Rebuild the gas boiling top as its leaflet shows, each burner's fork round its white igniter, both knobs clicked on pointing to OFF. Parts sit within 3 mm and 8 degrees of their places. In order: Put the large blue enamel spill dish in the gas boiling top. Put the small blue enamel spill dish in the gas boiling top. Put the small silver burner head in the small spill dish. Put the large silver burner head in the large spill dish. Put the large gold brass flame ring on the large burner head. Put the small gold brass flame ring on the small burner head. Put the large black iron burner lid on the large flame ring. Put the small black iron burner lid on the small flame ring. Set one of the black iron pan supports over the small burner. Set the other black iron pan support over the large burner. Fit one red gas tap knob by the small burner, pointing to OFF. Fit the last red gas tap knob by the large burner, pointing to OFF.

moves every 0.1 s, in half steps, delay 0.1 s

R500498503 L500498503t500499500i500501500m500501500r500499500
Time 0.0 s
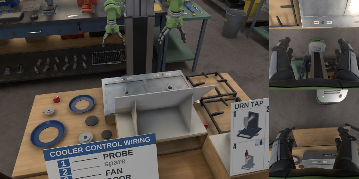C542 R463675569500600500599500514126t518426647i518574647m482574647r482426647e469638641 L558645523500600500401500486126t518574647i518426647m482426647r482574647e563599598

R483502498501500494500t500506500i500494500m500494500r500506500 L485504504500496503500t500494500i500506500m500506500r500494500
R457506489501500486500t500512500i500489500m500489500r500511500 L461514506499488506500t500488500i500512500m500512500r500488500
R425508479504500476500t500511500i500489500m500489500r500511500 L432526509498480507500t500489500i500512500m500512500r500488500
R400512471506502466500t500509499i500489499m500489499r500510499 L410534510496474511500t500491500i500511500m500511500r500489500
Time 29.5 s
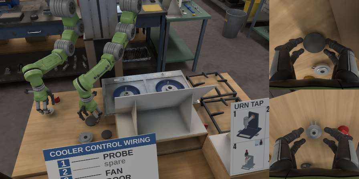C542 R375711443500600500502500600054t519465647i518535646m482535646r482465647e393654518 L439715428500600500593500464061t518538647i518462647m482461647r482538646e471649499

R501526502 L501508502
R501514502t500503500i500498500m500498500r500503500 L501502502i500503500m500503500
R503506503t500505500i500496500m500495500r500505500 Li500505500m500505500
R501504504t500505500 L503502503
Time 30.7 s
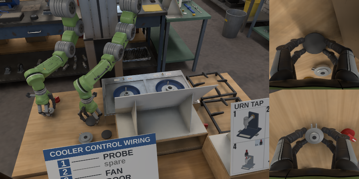C542 R375715443500600500502500600037t519474647i518528646m482528646r482473646e393656518 L439716427500600499593500464050t519533646i518467646m482467646r482535646e471649499

Rt500518494i500476492m500474491r500525491 Lt500493499i500513498m500513498r500486498
Lt500492498i500515497m500514497r500485497
Lt500491499i500516497m500515497r500483497
Rt499515495i500476492 Lt500490498i500517496m500517496r500482496
Lt500489498i500519496m500518496r500480496
Lt500488497i500520495m500520495r500479495
Lt500487497i500522495m500521495r500478495
R504496502 Lt500486497i500523494m500522494r500476494
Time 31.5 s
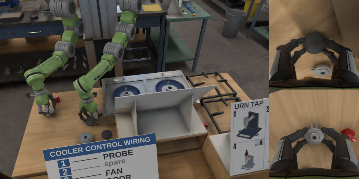C542 R375715443500600500502500600034t519476646i518527646m482528646r482474646e393656518 L439716427500600499593500464049t519532646i518467646m482468646r482534646e471649499

Lt499485496i500524493m500524493r500475493
Lt499484496i500526493m500525493r500474493
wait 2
R501482502 L501484502
R501466502 L502464499
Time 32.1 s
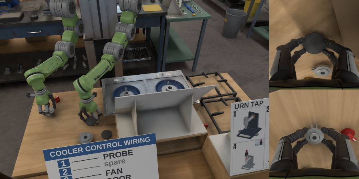C542 R375715443500600500502500600034t519476646i518527646m482528646r482474646e393656518 L439716427500600499593500464049t519532646i518467646m482468646r482534646e471649499

R511458504500504500500 L510434499
R529456507500510500500 L524414506
R563460513500520500500 L542402509
R594466516500532500500 L560402513
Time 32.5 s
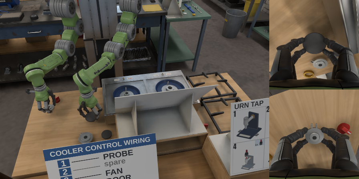C542 R378707443500600500505500600034t519476646i518527646m482528646r482474646e394653519 L441704427499600499593500464049t519532646i518467647m482468647r482534646e472647499

R612470516503538500500 L578426516
R621470517502542499500 L593454518
R623470517500542500500 L609474521
R622472518502542499500e525494495 L621482524
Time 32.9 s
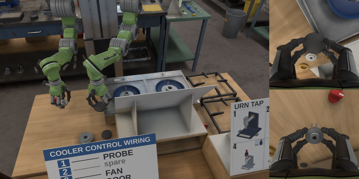C542 R401700446499600500532501595034t519476646i518527646m482528646r482474646e399653522 L457688430499600499593500464049t519532646i518467647m482468647r482534646e480643503

R622470518500542497500e527492488 L625488526e530496514
R623470520500542497500 L627494524
R623472520502544499500 L628498526
R622468518502544499500e542486473 L628496526e527500511
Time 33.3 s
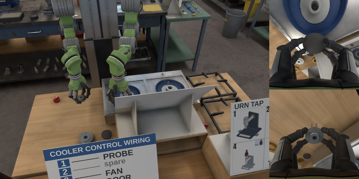C542 R431693450499600500564501577034t519476646i518527646m482528646r482474646e407651519 L488686435499600499593501464049t519532646i518467647m482468647r482535646e494645511

R622470518500542497500 L625500526
R622470518499542498500 L625502526
R622472518499542498500 L621506524
R622476518500542497500 L613508523
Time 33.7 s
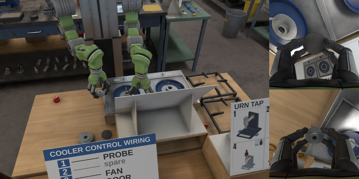C542 R458687453499600500585501552034t519476646i518527646m482528646r482474646e419649512 L515687440499600499593501464049t519532646i518467647m482468647r482535646e504645514

R618484516500542497500 L586506519e531486506
R609490516500538497500 L558502514
R584492513500530497500 L528500508
R556494511497522497500
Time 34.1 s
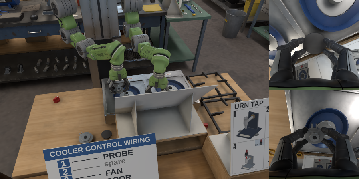C542 R481685456499600501596501527034t519476646i518527646m482528646r482474646e430648507 L532688443499600500593501464049t519532646i518467647m482468647r482535646e509643515

R526496507i501476491m501474491r501524492
R505498503500502497500
hold
L498496501
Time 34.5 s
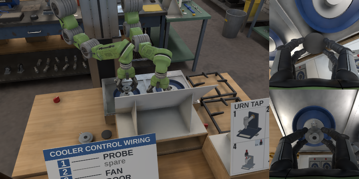C542 R489684457500600500598500518034t519476646i518526646m482528646r482474646e436648506 L533689443499600500593501464049t519532646i518467647m482468647r482535646e509644515

R497498500
hold
R496498501 L497496503
R494498499
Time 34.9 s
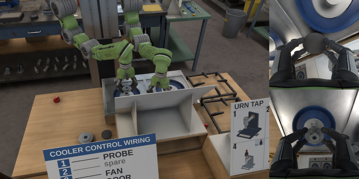C542 R489684457500600501598500518034t519476646i518526646m482528646r482474646e435648506 L533689443499600500593501464049t519532646i518467647m482468647r482535646e509644515

R494498499i501477492m501474491r501524492
hold
R497498503i501477492m501475491r501524492
Ri501477492m501475491r501524492
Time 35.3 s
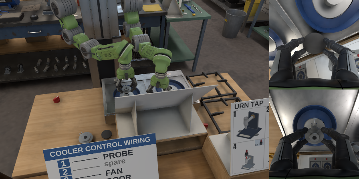C542 R489684456500600501598500518034t519476646i518526646m482528646r482474646e435648506 L533689443499600500593500464049t519532646i518467647m482468647r482535646e509644515

R498502504i501477492m501475491r501524492
R498508507i501477492m501475491r501524492
R496512508499500498500i501477492m501475491r501524492
R497512505i501477492m501475491r501524492e497508503
R497512503i501477492m501475491r501524492e500502500
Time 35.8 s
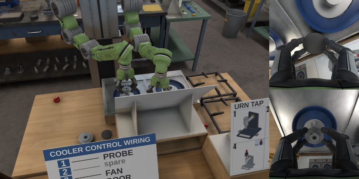C542 R489686457500600500598500518034t519476646i518526646m482528646r482474646e435650506 L533689443499600500593501464049t519532646i518467647m482468647r482535646e509644515

R498512501i501477492m501475491r501524492e500502500
R497514503i501477492m501475491r501524492e500504500
R497516503i501477492m501475491r501524492e500506500
R497512503i501477492m501475491r502524492e500504500
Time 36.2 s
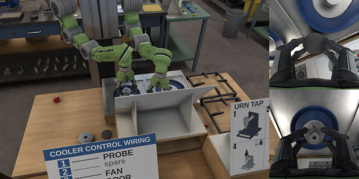C542 R489689457500600500598500518034t519476646i518526646m482528646r482474646e434651507 L533689443499600500593501464049t519532646i518467647m482468647r482535646e509643515

Ri502477492m502475491r502524492
Ri502477492m502475491r502524492
Ri502477492m502475491r502524492 L497496503
Ri502477492m502475491r502524492
R497500503t499508497i501487496m501486496r501514496
Rt500501500i500499500m500499500r500501500
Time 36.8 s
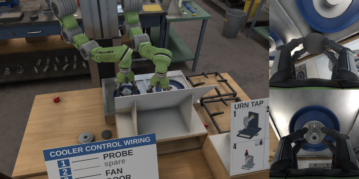C542 R489691457501600500598499518035t519476646i518527646m482528646r482474646e434651507 L533688443499600500593501464049t519532646i518467647m482468647r482535646e509643515

Rt500499500i500501500m500501500r500499500
Rt500499500i500501500m500501500r500499500
Rt500498500i500501500m500501500r500498500
Rt500498500i500502500m500502500r500498500
Rt500493500i500505500m500505500r500495500
Ri500505500m500505500
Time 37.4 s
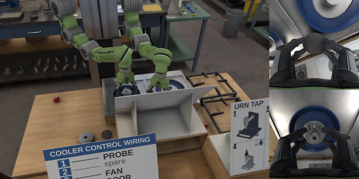C542 R489691457501600500598499518041t519473646i518530646m482531646r482471646e434651507 L533688443499600500593501464049t519532646i518467647m482468647r482535646e509643515

Rt499496500i500503500m500503500r500497500
Rm500499500
R497490500
R497474500
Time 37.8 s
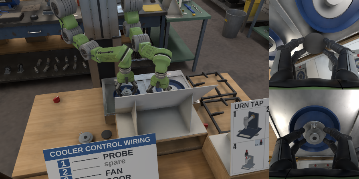C542 R489691457501600500598499518049t518467646i518533646m482534646r482467646e434651507 L533688443499600500593500464049t519532646i518467647m482468647r482535646e509643515

R495464497500498500500t500494500i500505500m500505500r500494500
R488460492500496500500t500489500i500511500m500511500r500489500
R475468476500492500500t500488500i500512500m500512500r500488500
R456484451500484500500
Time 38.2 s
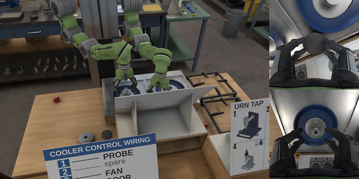C542 R486683454501600500598499521067t518458646i518542646m482542647r482459647e433646505 L533688443499600500593501464049t519532646i518467647m482468647r482535646e509643515

R438500429500478500500
R427512415500474500500
R423516411498472501500
R422518409498470501500
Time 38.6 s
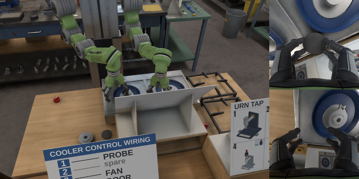C542 R473685439501600501593499537074t518455646i518545646m482545646r482455646e430644499 L533688443499600500593500464049t519532646i518467647m482468647r482535646e509643515

R422520409497470500500
R421522412497470500500
R421526412497472500500
R425536414497472500500
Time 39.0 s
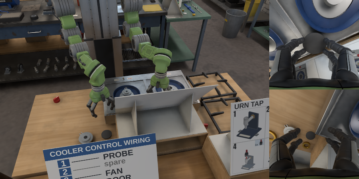C542 R456690419500600501582499557074t518455646i518546646m482545646r482455646e424643489 L533688443499600499593500464049t519532646i518467647m482468647r482535646e509643515

R429548418497474500500
R434552424497476500500
R445548437497480500500e482468450 Le502500496
R459534454497484500500
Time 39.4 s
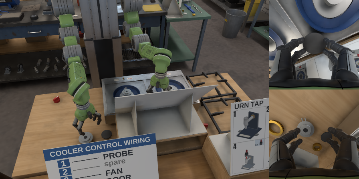C542 R441701401500600502570499572075t518455646i518546646m482545646r482455646e419639476 L533688443499600500593500464049t519532646i518467647m482468647r482535646e509643515

R474520472494490499500
R490508491
R498500501497500500500
hold
